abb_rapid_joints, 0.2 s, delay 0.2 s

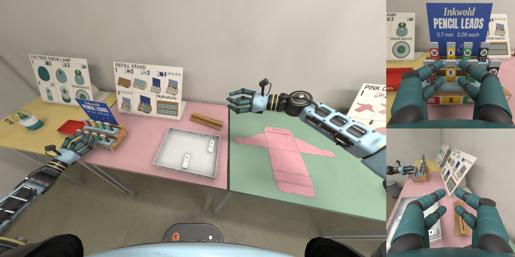R joints 59 64 -63 96 -39 37 -162, 575 -157 249, 43 86 -26, 90 -43 5, 16, tips 19 -16 131, 19 16 131, -19 16 132, -19 -16 131. L joints -23 61 1 73 18 41 131, 499 528 79, 97 -22 -1, -22 -97 -1, 27, tips 18 22 131, 19 -22 131, -19 -22 131, -19 22 131. Torso joints 737. Base. Head 1 49. Camera 131 1 583, 65 1 -76, 1 -100 0
T_ROB_R: MoveAbsJ [59.0,64.0,-62.9,96.3,-38.5,37.2,-162.2], vmax, fine, tool0;
T_ROB_R: g_MoveTo 15.9;
T_ROB_R: Set_thumb [18.7,-16.2,131.1];
T_ROB_R: Set_index [18.6,15.9,131.0];
T_ROB_R: Set_middle [-18.6,16.4,131.6];
T_ROB_R: Set_ring [-18.6,-16.2,130.8];
T_ROB_L: MoveAbsJ [-23.5,60.7,1.0,73.5,18.3,41.0,131.1], vmax, fine, tool0;
T_ROB_L: g_MoveTo 27.3;
T_ROB_L: Set_thumb [18.5,21.8,130.7];
T_ROB_L: Set_index [18.6,-21.8,131.2];
T_ROB_L: Set_middle [-18.6,-21.8,131.1];
T_ROB_L: Set_ring [-18.6,21.9,131.3];
Set_torso [736.6];
Set_base [0.0,0.0,0.0];
Set_head [0.5,49.3];

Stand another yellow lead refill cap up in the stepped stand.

T_ROB_R: MoveAbsJ [59.0,64.0,-62.9,96.2,-38.6,37.2,-162.2], vmax, fine, tool0;
T_ROB_R: g_MoveTo 16.1;
T_ROB_R: Set_thumb [18.7,-16.9,131.1];
T_ROB_R: Set_index [18.6,16.7,131.0];
T_ROB_R: Set_middle [-18.6,16.5,131.6];
T_ROB_R: Set_ring [-18.6,-16.3,130.8];
T_ROB_L: MoveAbsJ [-42.3,64.3,15.7,73.6,21.8,49.0,133.7], vmax, fine, tool0;
T_ROB_L: g_MoveTo 27.6;
T_ROB_L: Set_thumb [18.5,21.3,130.7];
T_ROB_L: Set_index [18.6,-21.9,131.2];
T_ROB_L: Set_middle [-18.6,-21.6,131.0];
T_ROB_L: Set_ring [-18.6,21.4,131.2];
Set_base [-0.1,0.0,0.0];
